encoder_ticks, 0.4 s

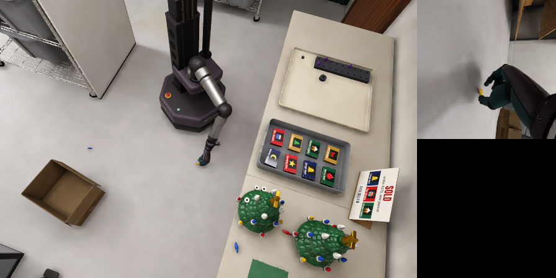R joints 3 107 -12 72 58 -45 -51, 464 -246 27, -22 -66 -72, 95 -32 0, 15, tips 15 25 125, 15 67 125, 6 44 74, -10 40 66, -21 39 59. Torso joints 216. Base. Camera 987 -652 1953, -31 28 -91, 58 81 5
2079,3263,1913,2872,2703,1539,1468,15,15,25,125,15,67,125,6,44,74,-10,40,66,-21,39,59,216,0,0,2048

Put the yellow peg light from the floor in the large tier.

2093,3284,1907,2844,2703,1546,1465,15,15,25,124,15,67,125,6,44,74,-10,40,66,-21,39,59,217,0,0,2048
